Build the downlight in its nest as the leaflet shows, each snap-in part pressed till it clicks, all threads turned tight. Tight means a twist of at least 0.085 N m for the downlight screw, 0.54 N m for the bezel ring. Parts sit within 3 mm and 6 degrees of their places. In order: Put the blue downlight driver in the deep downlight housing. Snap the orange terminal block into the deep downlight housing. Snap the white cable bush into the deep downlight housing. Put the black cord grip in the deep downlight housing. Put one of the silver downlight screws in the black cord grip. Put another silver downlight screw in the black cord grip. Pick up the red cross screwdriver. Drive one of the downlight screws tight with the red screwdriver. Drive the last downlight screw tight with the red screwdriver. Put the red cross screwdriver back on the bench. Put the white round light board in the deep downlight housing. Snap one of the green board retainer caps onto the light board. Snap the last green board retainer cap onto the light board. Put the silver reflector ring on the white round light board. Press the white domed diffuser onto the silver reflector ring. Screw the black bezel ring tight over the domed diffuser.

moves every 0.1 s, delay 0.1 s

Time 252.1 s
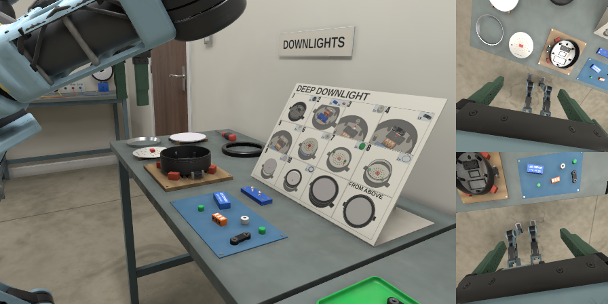C517 R449521413501600499557499418110e488481348 L428500502500600500558500419110e360467529

hold
B501502499
B505506496
B511512492
B516518488
B520523484
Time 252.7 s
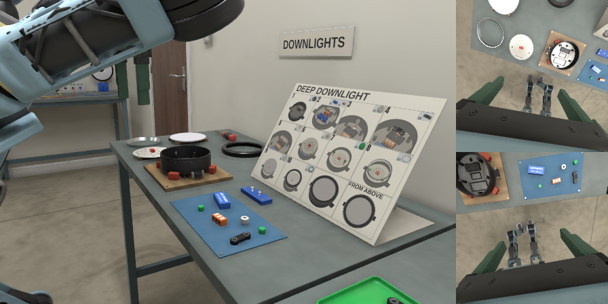C517 R450521415501600500556499417110e487481350 L430500505500600500557500418110e362467532

B524527481
B527531478
B529533477
B531535476
B531535476
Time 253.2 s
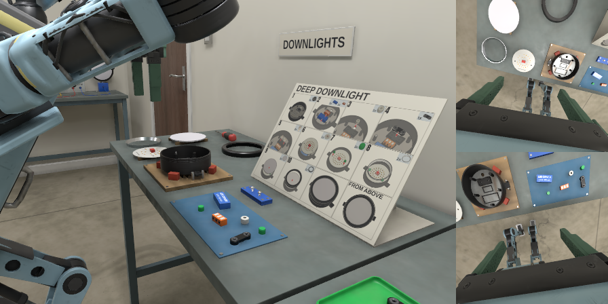C517 R454521430501600499549499413110e486481361 L441500521500600500550500414110e374467552

B530534476
B528532478
B525529480
B522525482
B518520485
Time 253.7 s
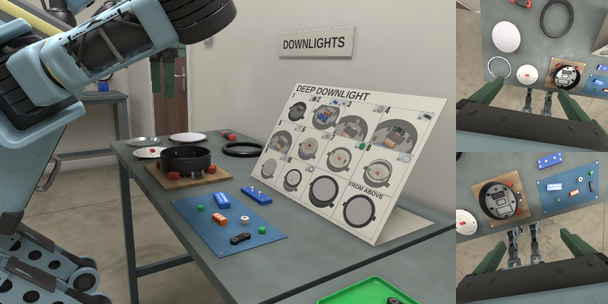C517 R459521445500600499542499409110e485481374 L454500537500600500543500410110e390467574

B514515489
B509510494
hold
hold
hold
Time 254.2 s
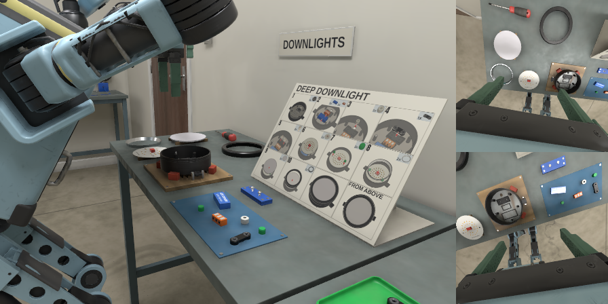C517 R461521451500600499539499408110e485481379 L459500543500600500540500409110e397467582

hold
hold
hold
hold
hold
R506509495500501500466
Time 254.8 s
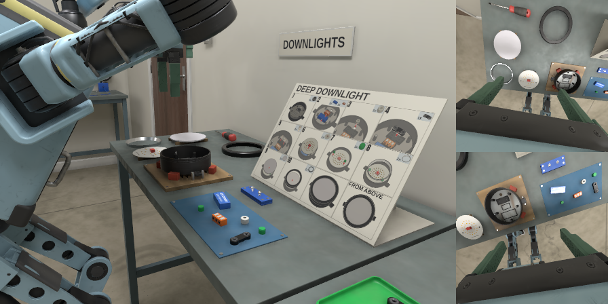C517 R461521450500600499539499408110e485481379 L459500542500600500540500409110e397467582

R513519491
R521528486500502500500
R526534482500503500500
R527538480500503500500e494526472
R527538480500503500500e492524474
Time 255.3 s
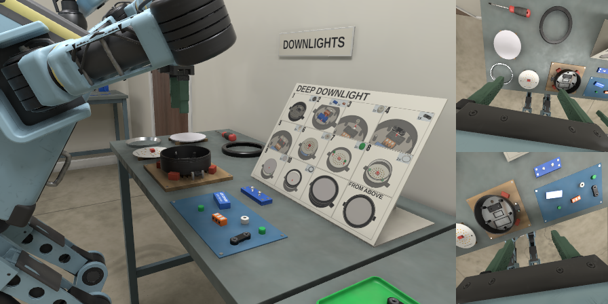C517 R469532444500600499536499407076e485490371 L459500542500600500540500409110e397467582

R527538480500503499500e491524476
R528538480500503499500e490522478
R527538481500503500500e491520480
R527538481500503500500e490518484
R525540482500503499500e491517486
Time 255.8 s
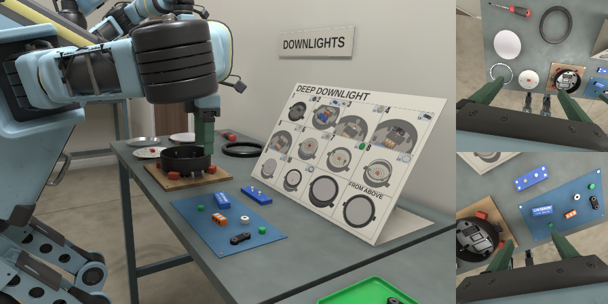C517 R485553434500600500531500405076e480503358 L459500542500600500540500409110e397467582

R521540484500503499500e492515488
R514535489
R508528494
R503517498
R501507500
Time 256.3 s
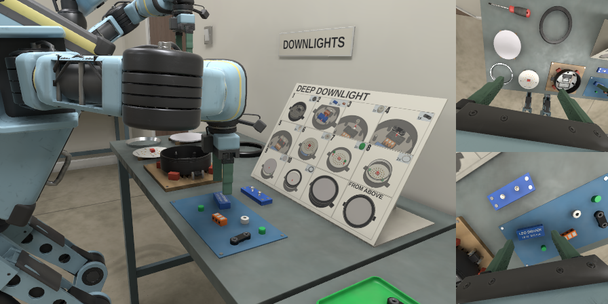C517 R494573427500600500527500404076e477510353 L459500542500600500540500409110e397467582

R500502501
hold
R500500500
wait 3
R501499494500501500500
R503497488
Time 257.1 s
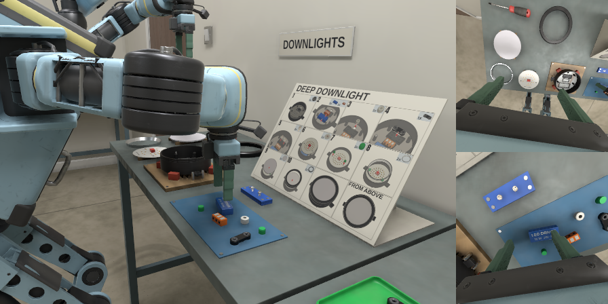C517 R495575427500600500527500404076e477511353 L459500542500600500540500409110e397467582

R503496485500502500500
R503497486
R501500491
R500503497
R500503499
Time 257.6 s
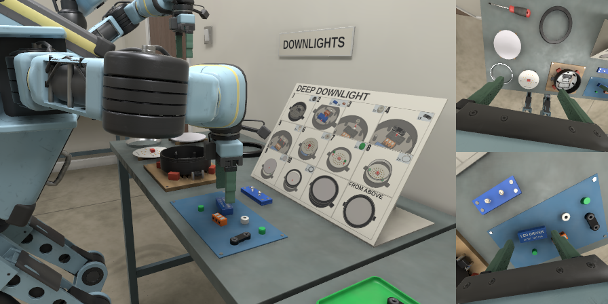C517 R496573421500600500525500403076e473511348 L459500542500600500540500409110e397467582

hold
hold
hold
hold
R500506501
R500512501
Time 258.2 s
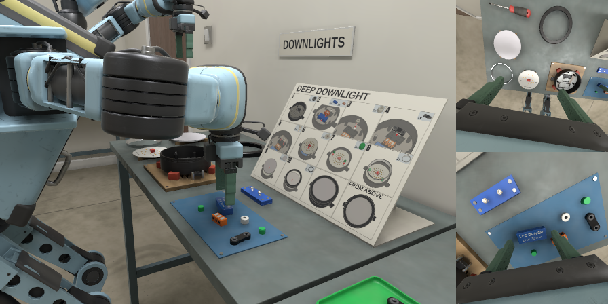C517 R496574421500600500525500403076e473511348 L459500542500600500540500409110e397467582

R500514501
R500512500
R500508500
hold
hold
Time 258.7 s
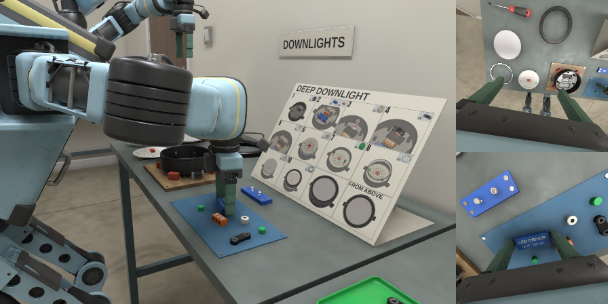C517 R496580421500600500525500403076e474513348 L459500542500600500540500409110e397467582

R500500500500500500460
R500500500500500500460
R500500500500500500460
R500500500500500500490
R500498500500500500490
